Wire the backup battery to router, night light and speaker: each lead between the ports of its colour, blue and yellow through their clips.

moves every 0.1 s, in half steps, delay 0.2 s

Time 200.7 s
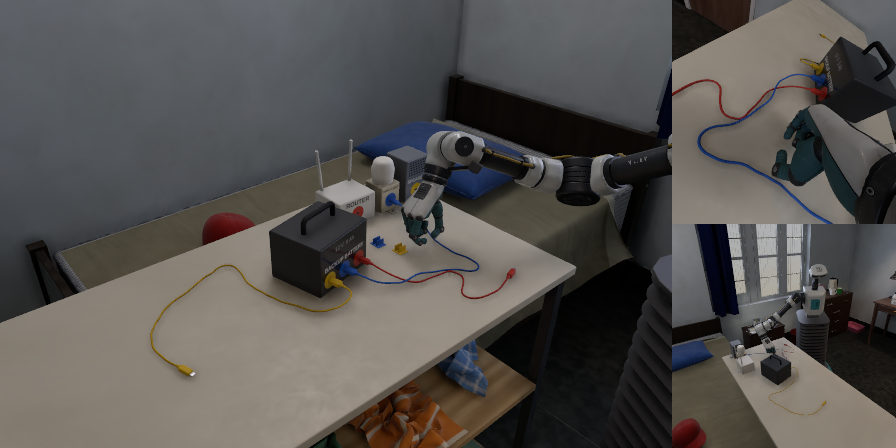C530 R550680540517598490422507437010t517529606i518564608m506543574r490540566l479539559e636647552

Rt500506499i500496499m500500498r500500498l500500498
Rt500501500i500499500m500500501r501500500l500499500
Rt501504499i501497499m500500499r500500499l500500499
R506496499t500500501i499502501m500500501r500500501l500500501
R513498500498502501500m500500501l500500501
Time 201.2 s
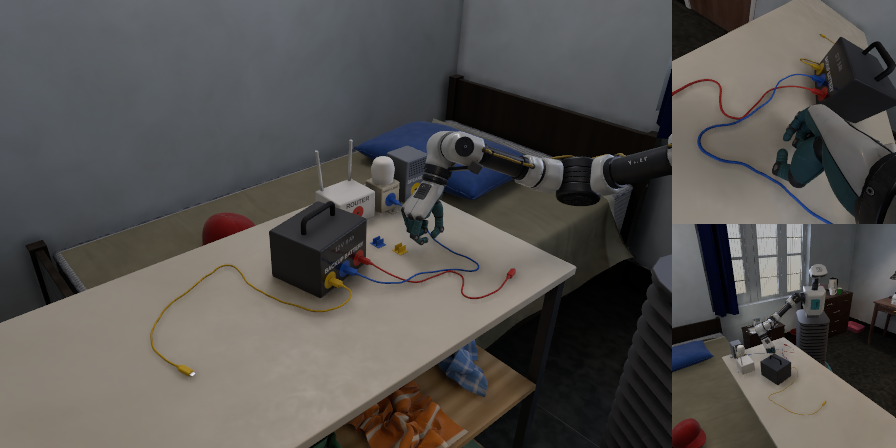C530 R550680540517598490422507437006t517531606i518561607m506543573r491540565l479539558e637647552

R526504502497504504500
R540508503497504506500i500501500
R551510502497504506500
R553512501494506506500
R543514499
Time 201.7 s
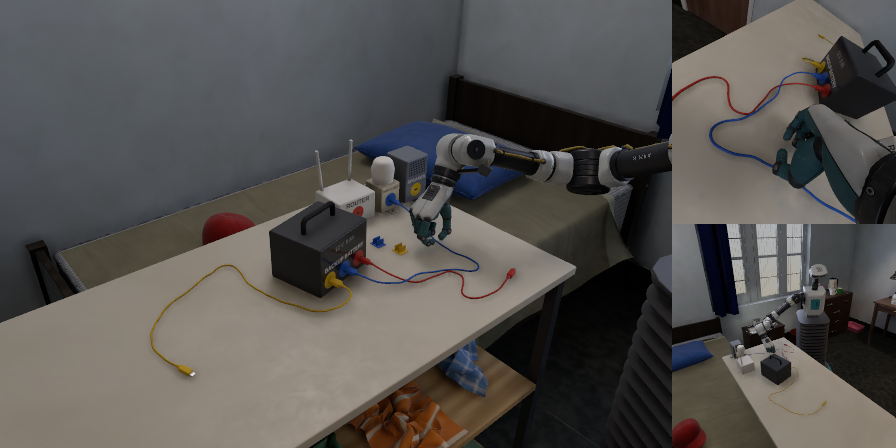C530 R556681541514598488421504439007t518531607i518562608m506544574r490540566l478539559e644645558

R529516498496502502500
R515516499
R506512499
R502506499
R502500499
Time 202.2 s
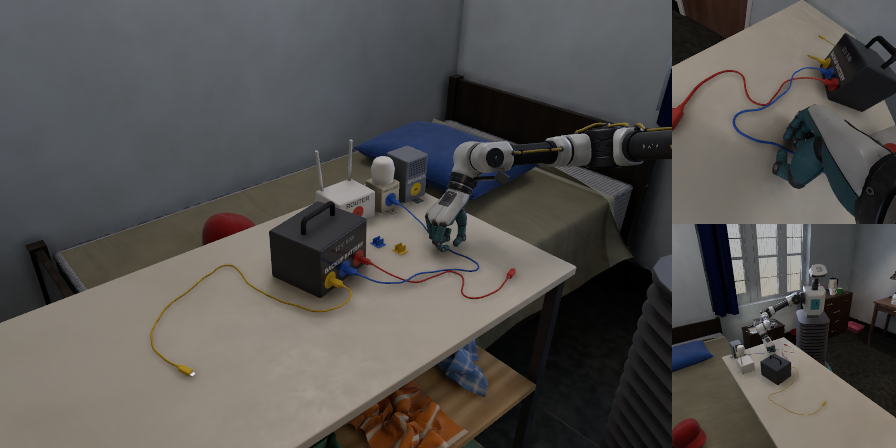C530 R564686541512598485419500441007t518531607i518562608m506544574r490540566l478539559e656634568

hold
hold
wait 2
R502500499501502502500
R502502499
R502504499
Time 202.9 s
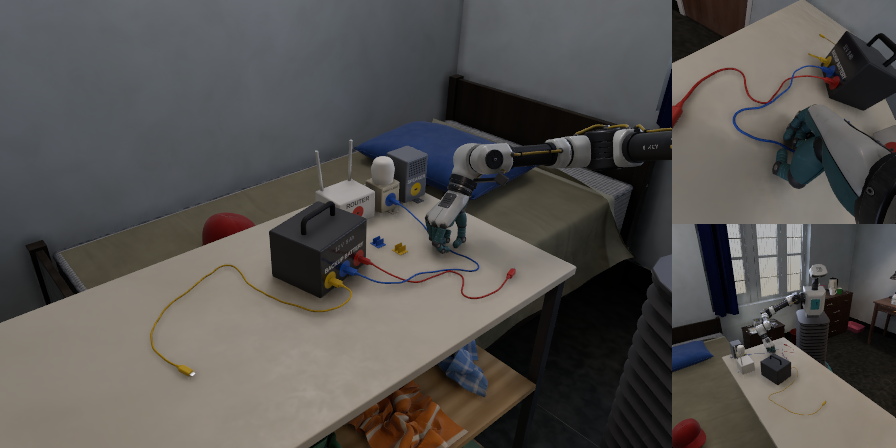C530 R564687541512598484419500441007t518531607i518562608m506544574r490540566l478539559e656635568

R501504497
R501502497
hold
hold
Rt500505500i500495500
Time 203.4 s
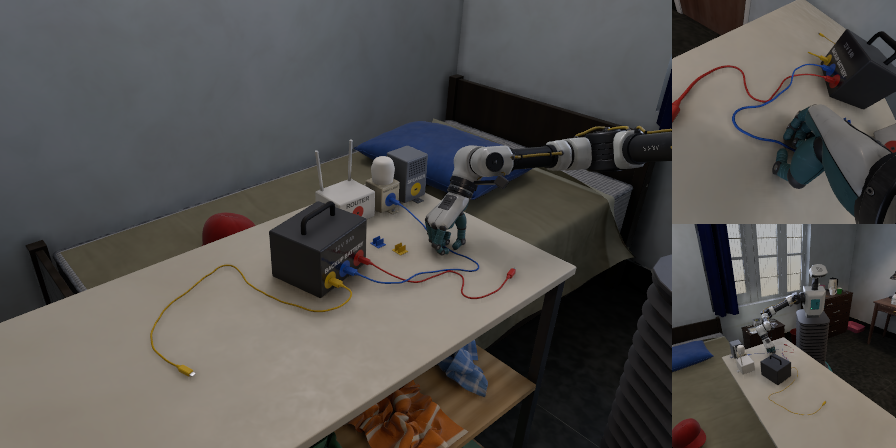C530 R563688541511598485419500441007t518531606i518562608m506544574r490540566l478539559e656636568

hold
hold
Ri501495500
hold
Rt500501500i501496500
Rt500497500i500498500
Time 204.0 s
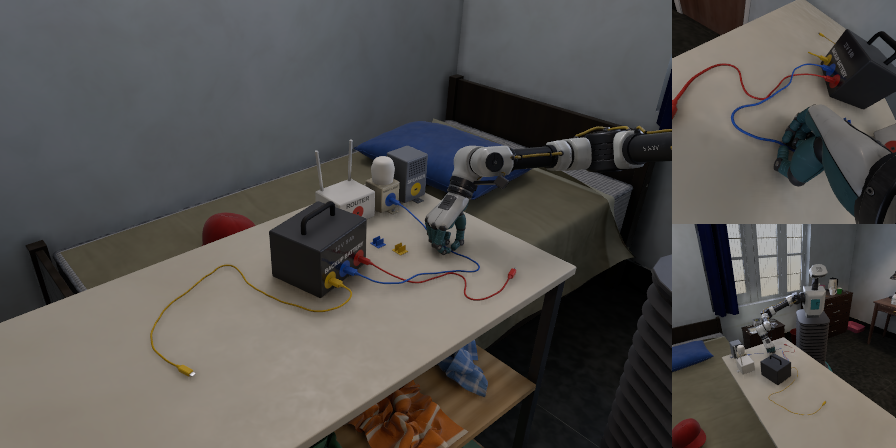C530 R563688541511598485419500441000t518536606i519556608m506543574r490540566l478539559e656636568

Rt500501499i500497499m500500499
Rt501505497i501494497m500500497r500500497l501500497
Rt501509496i501493496
Ri501493496m500500497r500500497
Rt500508497m500500497r500500497l501501497
Rm500500497r500500497
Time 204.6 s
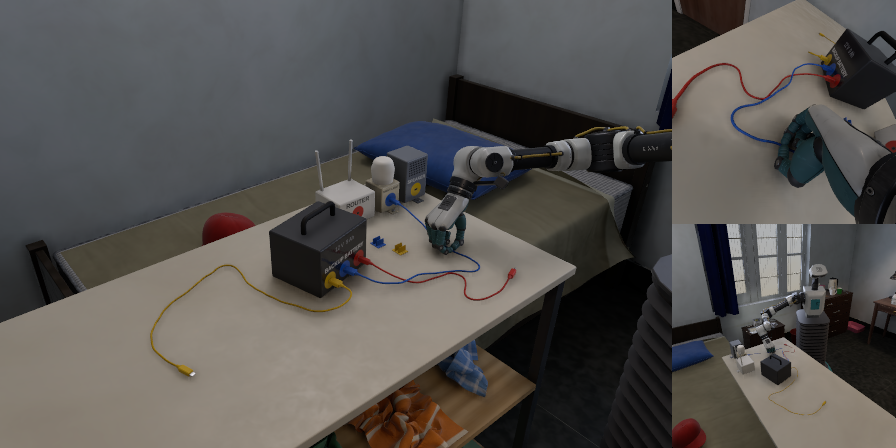C530 R563689541511598485419500441000t518538605i519551606m506543572r490540564l479539557e656636568

Rt501508496m500500497r500500497
Rt501509496i502492496m500500497r500500497l500500498
Rm500500497l500500498
Rm500500497r500501498
R502496499m500500497l500501499
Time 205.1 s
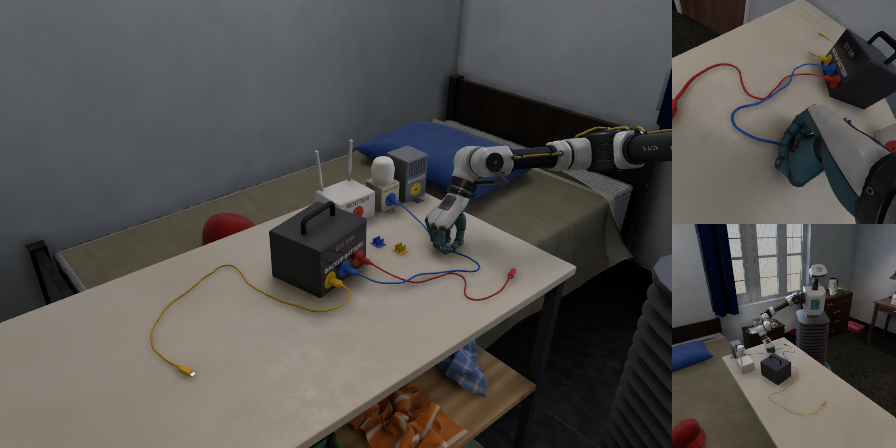C530 R563688541511598485419500441000t518538605i519552607m506544567r491540559l479540554e656636568

R499490498500502500500m500501498r499501499l500501499
R497482499500506500500i502491495m500501498r499501499
R488474500501510502500t501508496i502492496m500501499l500501499
R480470502501516502500t500506497i501495497r500501499
R478470501500518500500t500505498r500501499
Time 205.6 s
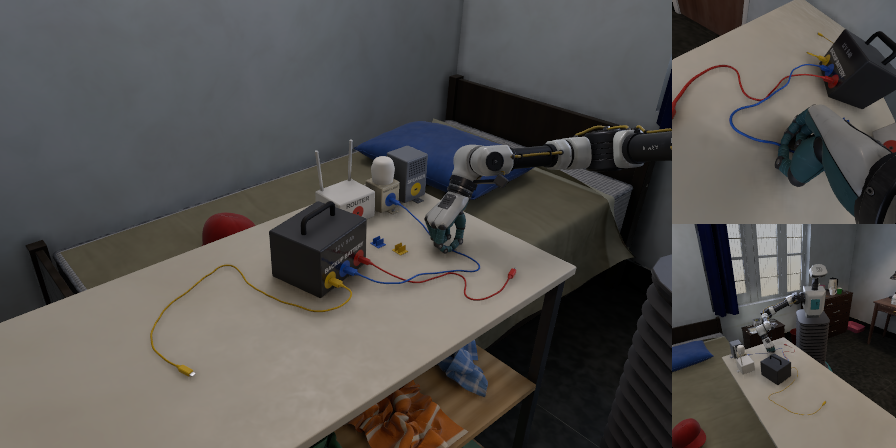C530 R563687541511598484418500443000t518538606i519551608m506544563r490541557l479541552e656635568

R482476501500514500500r500502499
R488484500500508500500i501496497m500500501r500501500
hold
hold
hold
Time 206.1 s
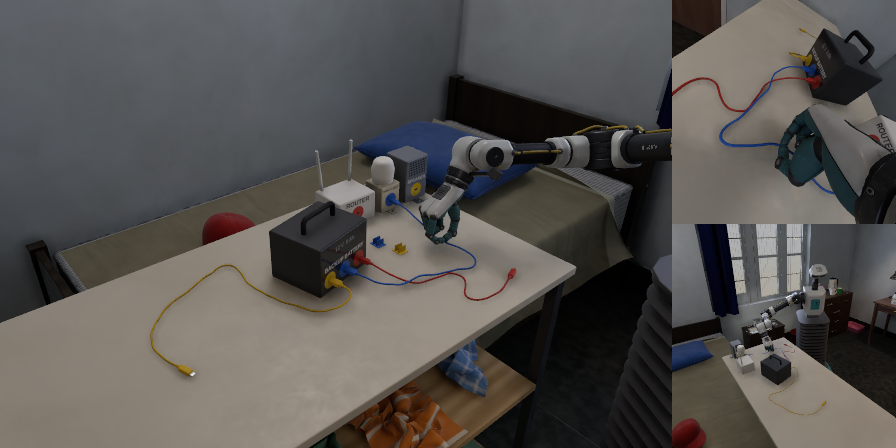C530 R558682542509598483412500453000t518538607i519551608m507545563r490543556l478542551e654635567

R492496498500510500500
R476496497502524499500
R454494495504542500500
R438494495504556500500
R427494496504566498500i501495497
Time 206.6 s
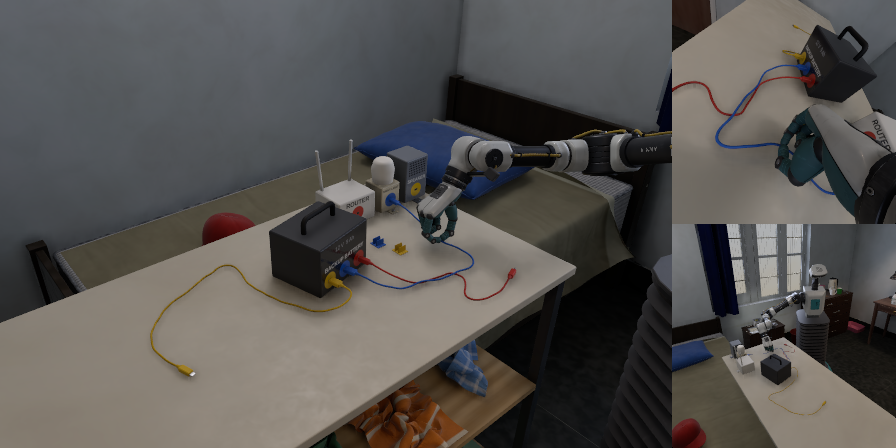C530 R555681542508598483408500460000t518538606i519552608m506545564r490543556l478542551e653639565

R420494500505574497500t500506497i501494496
R420494503504576495500t501507496i501493496m500500499
R421496506504576495500t501508496i502492495
R426498511504572495500t501509495
R432498514504566495500t501510495i502491494r500500499
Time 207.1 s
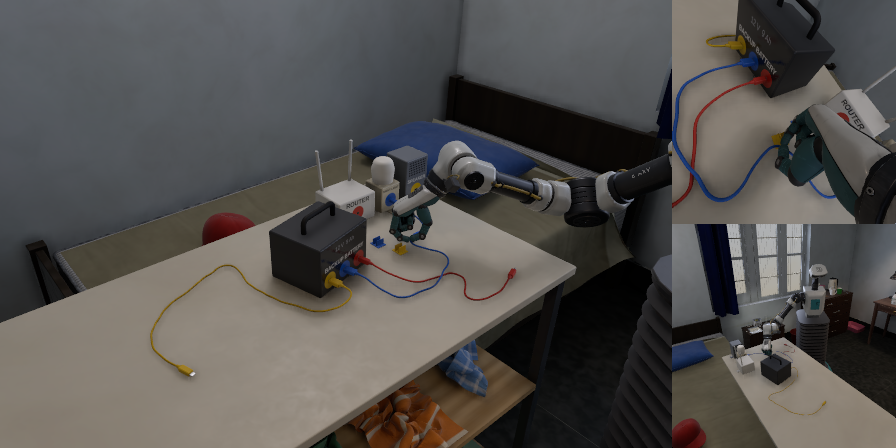C530 R536681542500599483402503517000t518538606i519551608m507545563r490543556l478542551e637658541

R442498515504558495500
R452498512504550495500
R466498509504536498500t501510494
R481498506502522499500
R493498504502510499500t501509495
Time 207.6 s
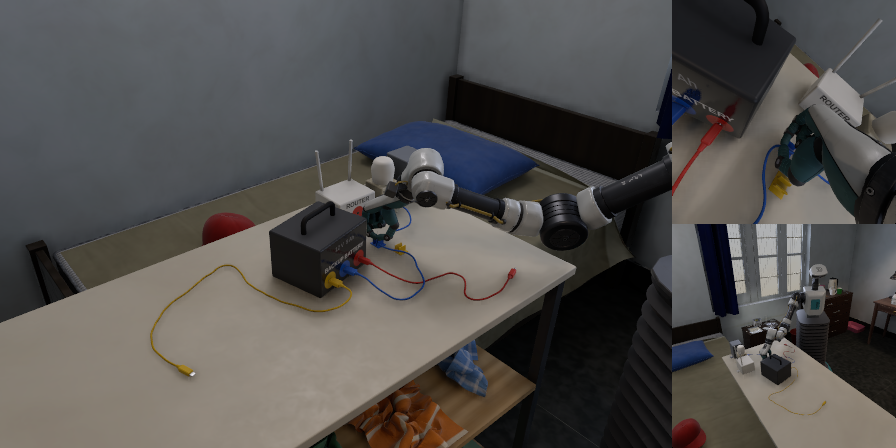C530 R519681545497599486426507566000t518539607i519551608m507545563r490543556l478542551e616654519

Rt501506497i501494496
R502494499501502502500t501505497i501495497
hold
R502496499500500500500m500500501
Rr500500501
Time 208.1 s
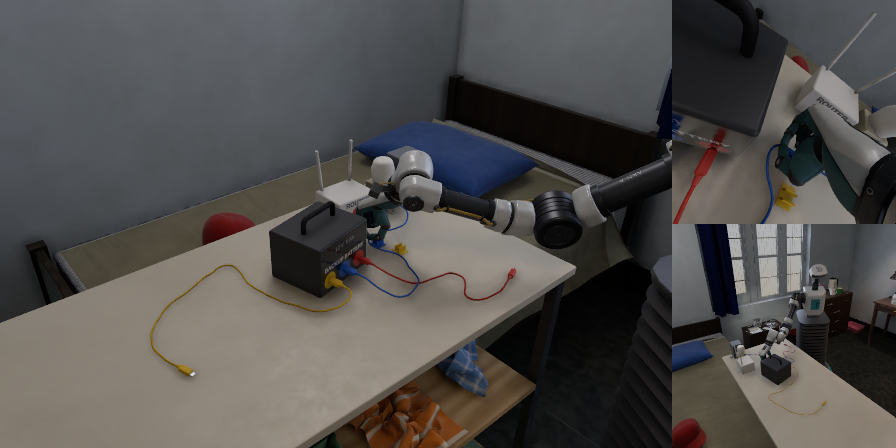C530 R516682546496599487433507574000t518538607i519551608m507545563r490543556l478542551e612651516

hold
hold
R504502498
R504508498500502500500
R504516498
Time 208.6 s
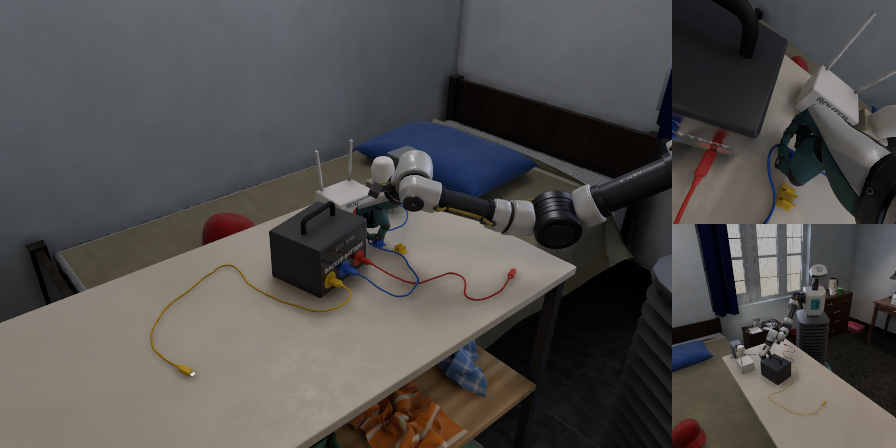C530 R516682546496599487433507574000t518538607i519551608m507545563r490542557l478542551e612651516

R504518500
R503518501l500500501
R502516499
R504512498
R504506498
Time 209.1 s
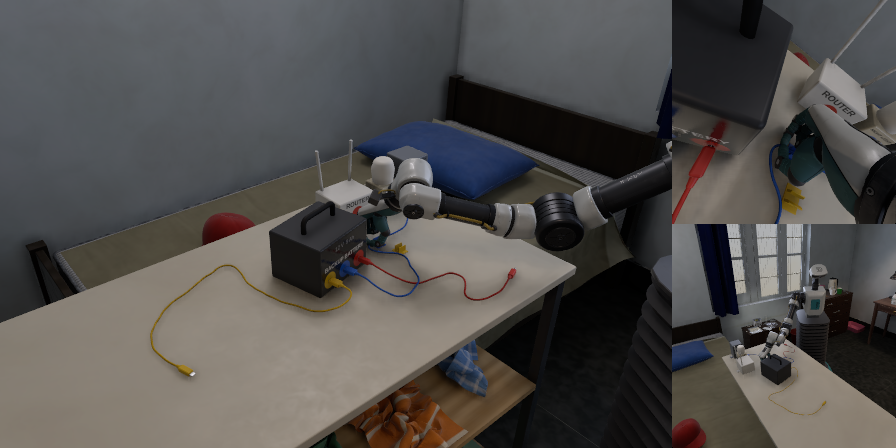C530 R516687546496599487434507575000t518538607i519551608m507545563r490543557l478542551e613652515

hold
R502500499500502500500
Rt501506497i501494497l500500499
Rt500507496i501494496r499501499
Rt500508496i501493496m500500499
Rt501509495i502492495
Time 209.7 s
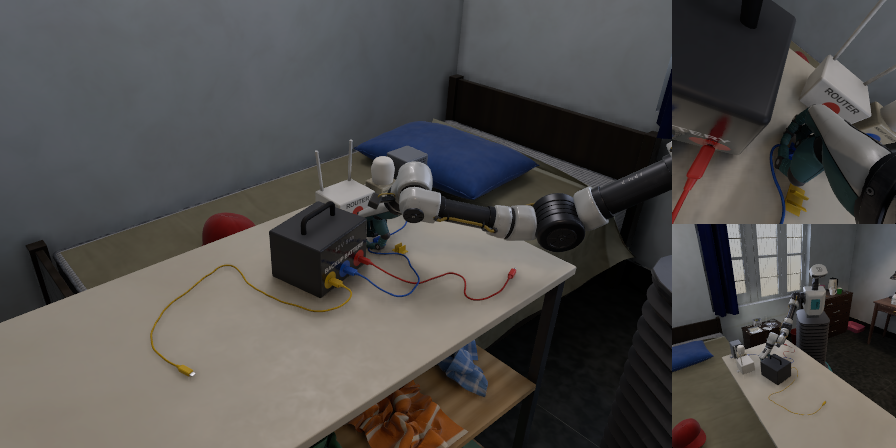C530 R516688546495599487434507575000t518538606i520551608m507545564r490543557l478542551e613653515

Rt501510495i502491494
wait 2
Rt501509495i502493495m500500501l500500501
Rt500502498i500501498m500501504r500500503
Rt500494500i499510499m500499508r501496506l501499504
R504498498t500490500i498513500m500499509r501497509l501498505
Rt500489501i498514501r500498506
Ri499510502m500499504r500501503
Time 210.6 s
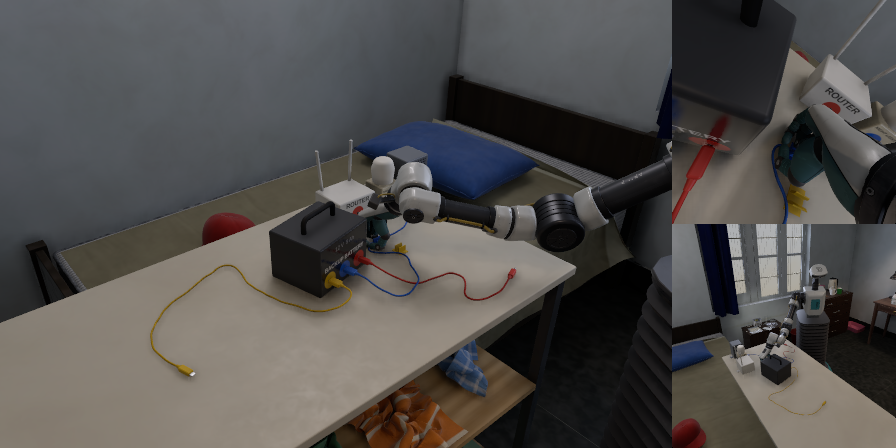C530 R516688546495599487434507575000t518536606i519556606m507544569r490541561l478541554e613653515

Rt500499500i499507501m499500503r500500502l500500502
Rm499500504
Rt500501500l500500502
Ri500500501m500501504l501499502
R502498499i500499500
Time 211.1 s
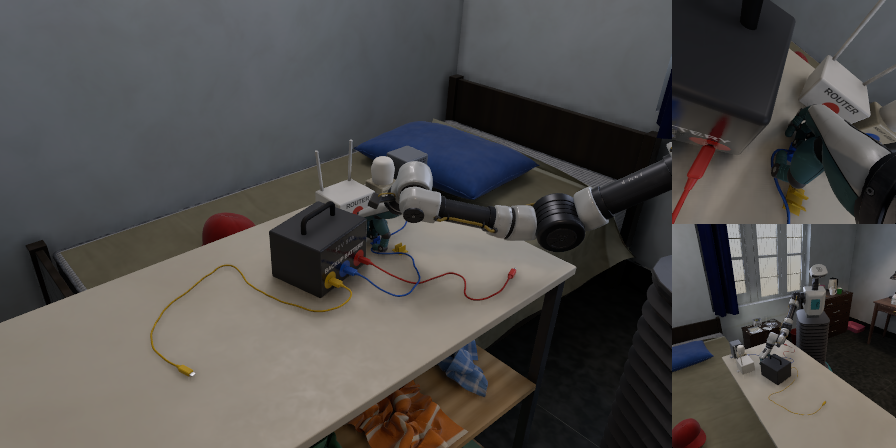C530 R516688546495599487434507575013t518529606i517569608m506543573r490540566l478540558e613653515

R502494499i500498500
R504488498i500497500
R504476498
R504464503i501497500m500501500
R506456511m500500499
R508452523m500500498
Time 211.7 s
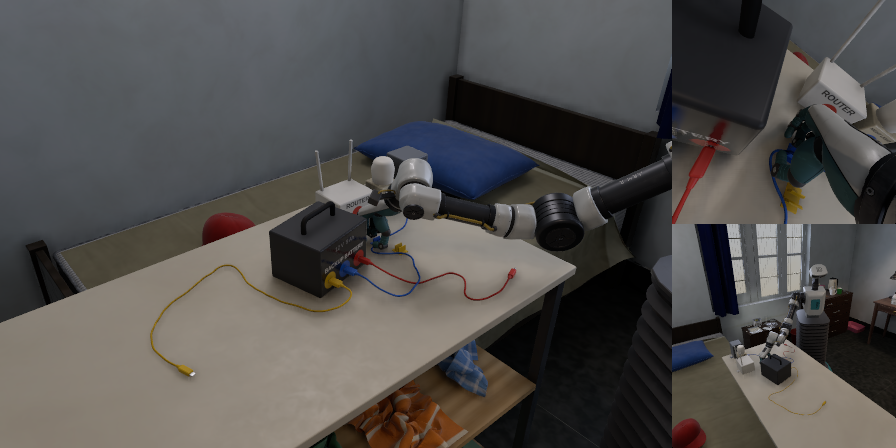C530 R517685546496599487434507575012t518529606i517567608m506544576r490540566l479539560e613653515

R512450534
R513452536
R511466528i499500500
R509478516
R505488504
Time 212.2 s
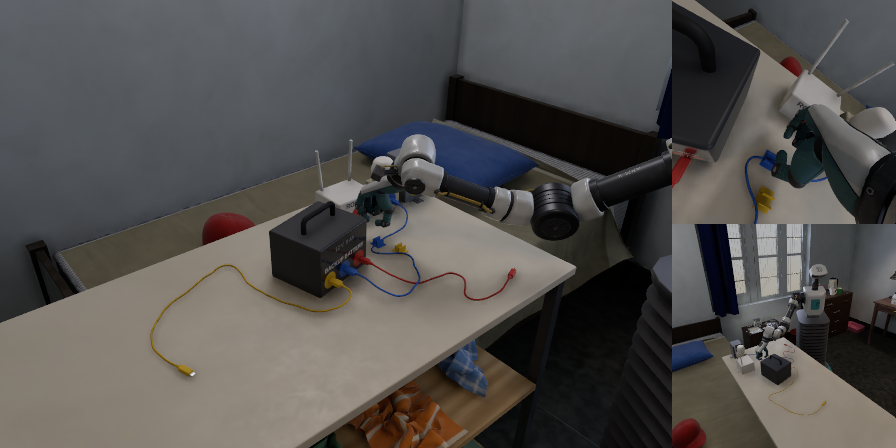C530 R519675554495599487434507575011t518529606i518565608m506544574r490540566l479539560e612649521

hold
hold
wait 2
R508482489499490503500
R513468474499478503500
R523450454499458503500
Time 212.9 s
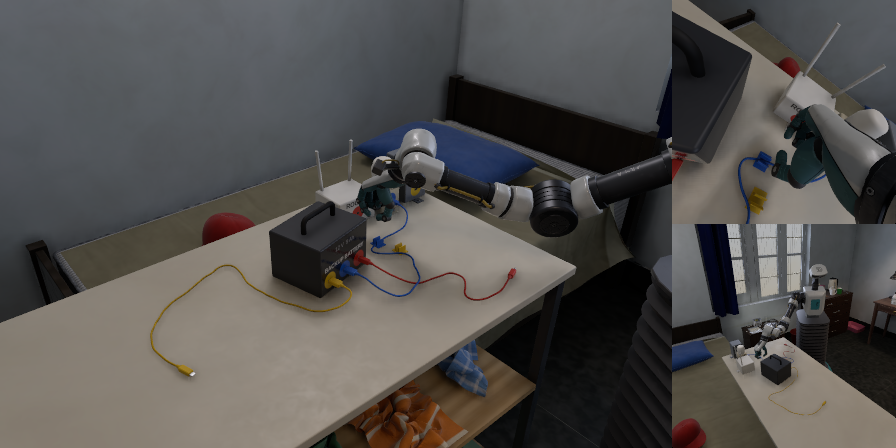C530 R519673555496599487434507575011t518529606i517565608m506544574r490540567l479539560e612648522

R528442435497442504500
R531446424496432505500
R531454419494428506500
R528464414493426504500
R526474413495424503500
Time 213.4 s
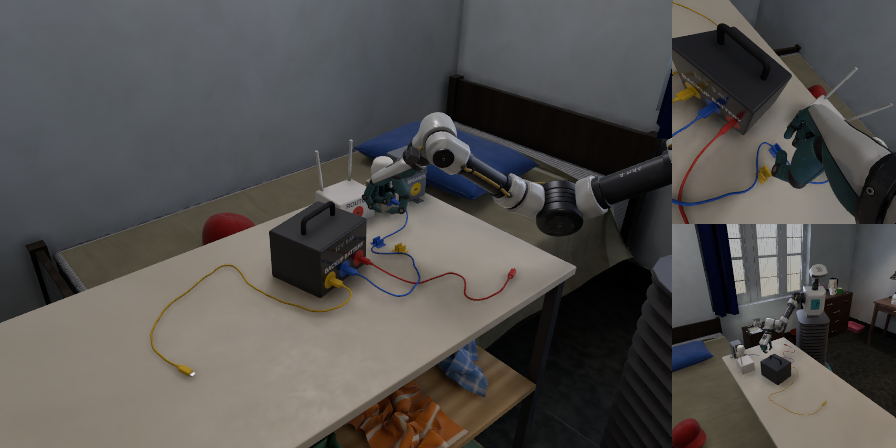C530 R525661541499599484408505538011t518529606i517565608m506544574r490540567l479539560e617651528

R520482412493424504500
R515490410492424502500
R509498408491424500500
R505508409493424499500
R499516407493426499500
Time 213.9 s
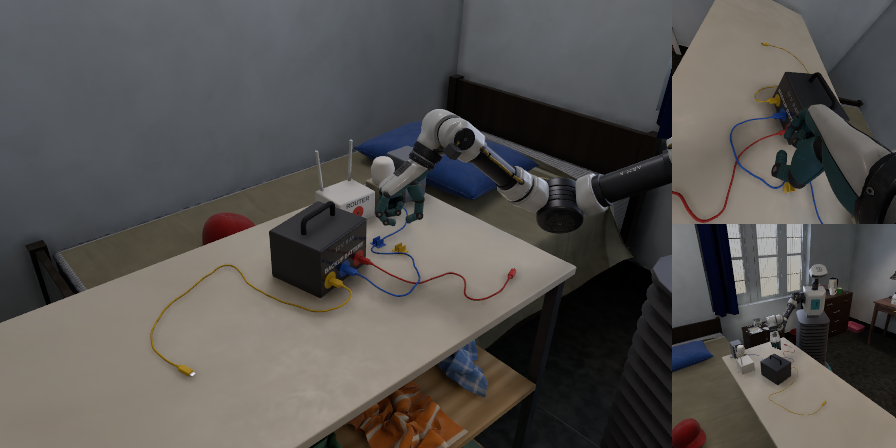C530 R531657519509598481404503473011t518529606i517565608m506544574r490540567l479539560e618651530

R496520404493426499500
R496524409492430498500
R495526416494434497500
R496522434496448497500
R498514455498466501500
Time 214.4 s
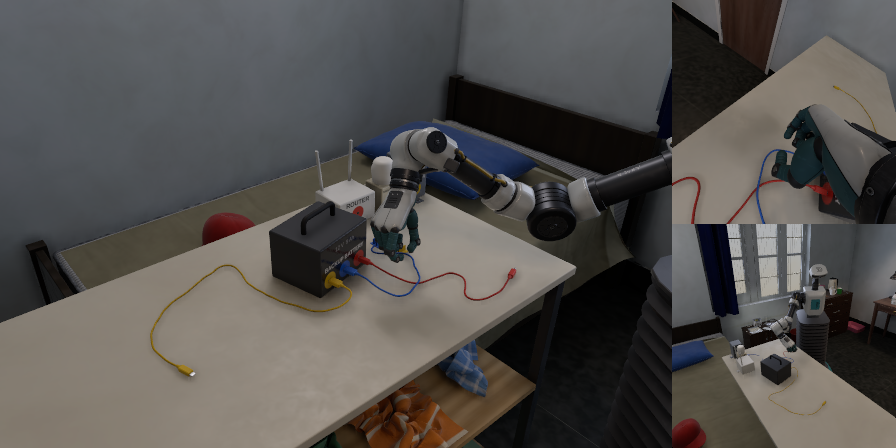C530 R531663495522596485440501420011t518529606i517565608m506544574r490540567l479539560e607646515

R500506479498484501500
hold
hold
hold
B501500500
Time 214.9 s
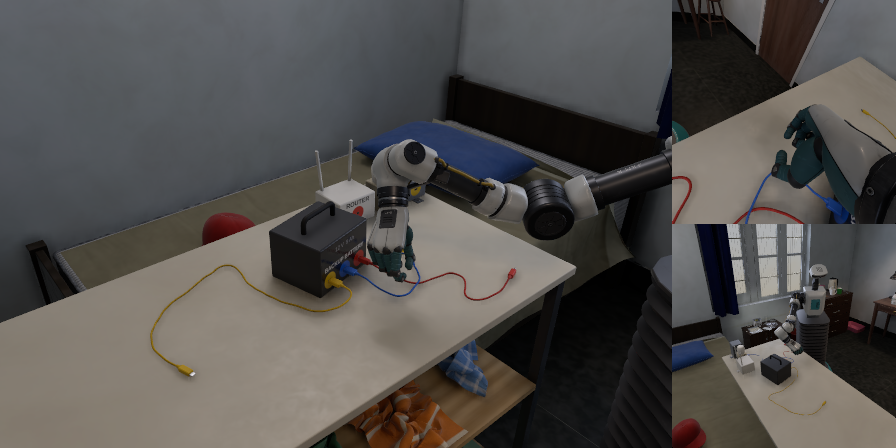C530 R530666488526596488459500409011t518529606i517565608m506544574r490540567l479539560e601640506

R504496498 B504502499
B508505498
B513507498
B517509497
B521511496
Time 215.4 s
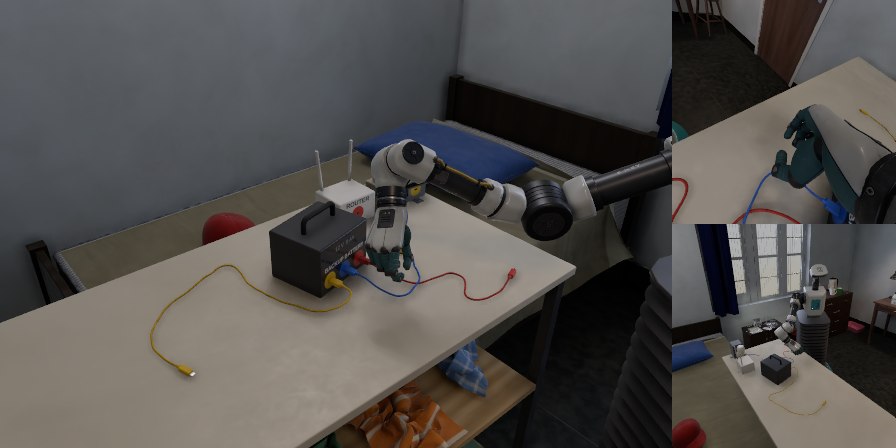C530 R529666487525596488458499409011t518529606i517565608m506544574r490540567l479539560e600640505

R502496499 B525513495
B529515495
B532517494
B535518493
B538519493
